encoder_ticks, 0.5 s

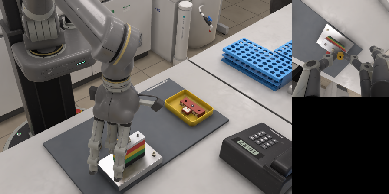R joints 14 36 20 65 -41 97 23, 707 -31 131, 0 0 -100, 66 -75 0, 18, tips 0 -22 175, 30 97 176, 0 19 178, -30 95 176. Torso joints 593. Base. Camera 1232 -297 769, -64 41 -65, 53 85 2
2207,2459,2271,2785,1578,3156,2305,18,0,-22,175,30,97,176,0,19,178,-30,95,176,593,0,0,2048

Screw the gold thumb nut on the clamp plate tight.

2245,2467,2341,2786,1532,3161,1826,28,0,-28,176,30,100,175,0,24,178,-30,95,176,593,0,0,2048
